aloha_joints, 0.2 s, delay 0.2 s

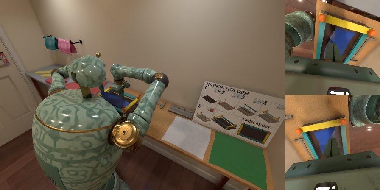R joints 129 4 -91 100 143 -108 39, 430 50 153, 6 -3 -100, -100 -2 -6, 2. L joints 113 65 -75 129 146 -122 19, 432 254 144, 7 -9 -99, 100 3 6, 2. Torso joints 173. Base. Camera -130 -466 687, 70 43 -57, 52 -85 0
[1.970, 1.140, -1.306, 2.247, 2.541, -2.122, 0.328, 0.02, 2.249, 0.067, -1.589, 1.737, 2.496, -1.884, 0.672, 0.02, 0.173, 0.000, 0.000, 0.000]

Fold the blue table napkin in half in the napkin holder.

[1.941, 1.162, -1.315, 2.295, 2.528, -2.101, 0.331, 0.00, 2.228, 0.070, -1.598, 1.790, 2.474, -1.847, 0.700, 0.03, 0.173, 0.000, 0.000, 0.000]
